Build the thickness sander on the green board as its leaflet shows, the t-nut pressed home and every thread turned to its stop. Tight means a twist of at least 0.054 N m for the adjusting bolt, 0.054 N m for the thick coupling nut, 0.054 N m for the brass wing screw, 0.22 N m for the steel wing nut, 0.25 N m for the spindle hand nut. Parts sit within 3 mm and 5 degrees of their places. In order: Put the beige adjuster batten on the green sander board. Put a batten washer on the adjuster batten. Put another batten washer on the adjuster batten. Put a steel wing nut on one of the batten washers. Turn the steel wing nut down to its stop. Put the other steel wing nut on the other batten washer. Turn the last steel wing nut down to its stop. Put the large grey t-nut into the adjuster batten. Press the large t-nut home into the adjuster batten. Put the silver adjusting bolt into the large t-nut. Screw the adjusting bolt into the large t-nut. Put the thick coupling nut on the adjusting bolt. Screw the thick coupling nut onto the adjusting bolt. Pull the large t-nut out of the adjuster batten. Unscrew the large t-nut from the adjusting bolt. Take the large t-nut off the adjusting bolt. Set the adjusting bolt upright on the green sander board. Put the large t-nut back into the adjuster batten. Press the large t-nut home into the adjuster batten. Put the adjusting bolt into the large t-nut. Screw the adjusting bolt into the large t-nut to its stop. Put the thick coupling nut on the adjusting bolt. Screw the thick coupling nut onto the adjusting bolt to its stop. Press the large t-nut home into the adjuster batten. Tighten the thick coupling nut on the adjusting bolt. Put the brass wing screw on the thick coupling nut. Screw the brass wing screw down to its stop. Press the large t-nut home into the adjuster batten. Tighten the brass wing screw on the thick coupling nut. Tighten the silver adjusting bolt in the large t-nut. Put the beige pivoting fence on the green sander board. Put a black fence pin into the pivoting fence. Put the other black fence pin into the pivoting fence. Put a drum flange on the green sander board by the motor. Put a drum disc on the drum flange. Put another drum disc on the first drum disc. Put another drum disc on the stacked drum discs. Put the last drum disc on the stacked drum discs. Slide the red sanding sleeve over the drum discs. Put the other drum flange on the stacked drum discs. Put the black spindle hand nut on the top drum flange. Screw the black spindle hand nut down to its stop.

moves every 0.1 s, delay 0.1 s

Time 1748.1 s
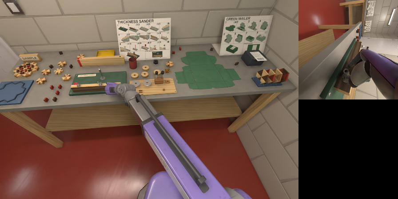C552 R436669401490565575401494492001t514531622i516561622m507534581r492530573l483531565e480631347

R505501501497500536500r500500501l500501503
R505502501498500536500m500501502
R504502500498500537500t502506498i500497499m499500500r500500499l500500501
R504502501498500537500t502507498i500495499m500499497r500499496l501500499
R504501501499500528500t502507498i501495499m500498496l501500497
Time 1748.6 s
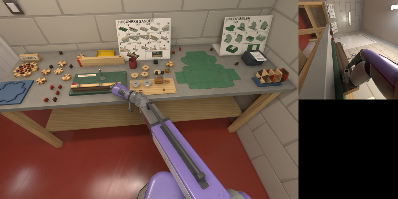C552 R437670401453550572423437494001t514532622i516561622m506535583r492531575l482532567e493650347

R503501501500501515500t502507498m501499496r500499496l501500496
R501500500m500499496r500499496
Rr500499496
Rm500500497l501500499
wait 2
R500499500
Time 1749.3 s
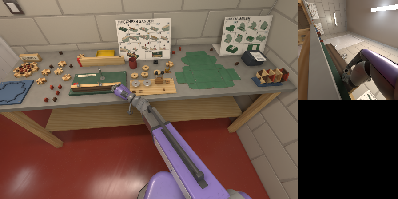C552 R437670402445541573436423495000t515533622i516561622m507534576r492529569l483531561e494660348

R500498500
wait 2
Rt500505499
Rt500502500i500498500
Rt500501500i500501500r500500501
Rt500500499r500500501
R500499500500500498500t500500499i500501500r500500499
R499498499501499483500t500499499i500501500r500500499
